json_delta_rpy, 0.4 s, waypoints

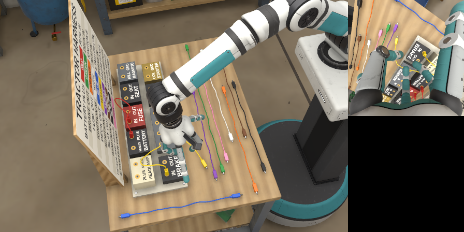R 650 221 174, -18 9 -98, 89 -41 -20, 32, tips 0 -23 145, 110 -36 132, 14 20 145, -14 19 145, -111 -36 131. Base. Camera 731 747 1171, -6 -55 -84, -98 18 -5

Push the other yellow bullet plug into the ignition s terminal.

{"arm": {"position": {"x": -29.6, "y": -20.9, "z": -16.8}, "rotation": {"roll": 3.8, "pitch": 8.9, "yaw": -13.9}, "grip": 0.25, "thumb": {"thumb_x": 0.0, "thumb_y": -4.6, "thumb_z": 2.3}, "index": {"index_x": 3.0, "index_y": -1.1, "index_z": -3.0}, "middle": {"middle_x": 2.0, "middle_y": 2.7, "middle_z": 1.7}, "ring": {"ring_x": -2.2, "ring_y": 3.6, "ring_z": 1.5}, "little": {"little_x": -2.4, "little_y": -1.0, "little_z": -2.2}}}
